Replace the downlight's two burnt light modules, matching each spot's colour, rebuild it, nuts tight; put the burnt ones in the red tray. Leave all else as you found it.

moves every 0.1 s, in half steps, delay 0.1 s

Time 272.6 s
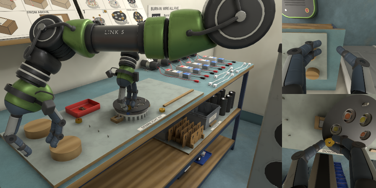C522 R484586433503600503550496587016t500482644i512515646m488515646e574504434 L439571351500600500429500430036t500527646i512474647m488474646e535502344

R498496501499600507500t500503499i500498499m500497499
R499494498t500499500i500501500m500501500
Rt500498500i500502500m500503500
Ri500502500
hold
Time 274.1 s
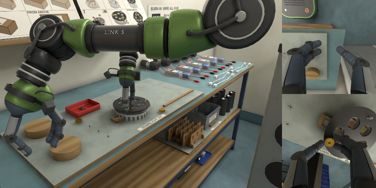C522 R485586433499600503490497599021t500481644i512518646m488518646e563502436 L439571351500600500429500430036t500527646i512474647m488474646e535502344

R504496500500342496500
R505498502500342496500t500501500
R504498503501342497500
R504498503503342496500
R504498503503342496500
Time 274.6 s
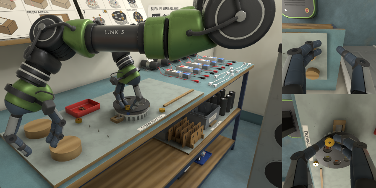C522 R485585433497600501411497546020t500481644i512518646m488518646e551498435 L439571351500600500429500430036t500527646i512474647m488474646e535502344

R502498504504342498500
R502498504504340498500
R502498504504340498500
R501498502504342498500
R501498502502342499500
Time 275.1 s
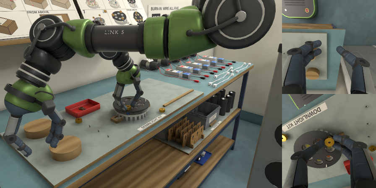C522 R485585433498600498419497441020t500481644i512518646m488518646e552498430 L439571351500600500429500430036t500527646i512474647m488474646e535502344

R500498500503342501500
R500498500503342501500
R502498499503342501500
R502500499503342501500
R502500499501344502500t500501500
